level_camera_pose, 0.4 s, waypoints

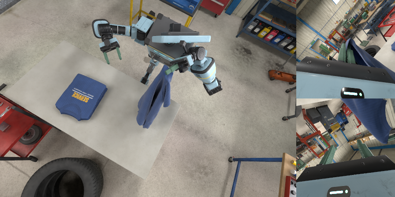R -91 754 555, 35 18 -92, 90 -35 27, 68. L 179 574 381, -78 0 -62, -32 85 41, 3. Base. Camera 2043, 14 91 38, 99 -15 0
R477688389535518408590465527068 L545643345422500438468585541003 B500500500

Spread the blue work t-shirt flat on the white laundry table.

R480691392553502415583480551068 L547631346426503433483596522001
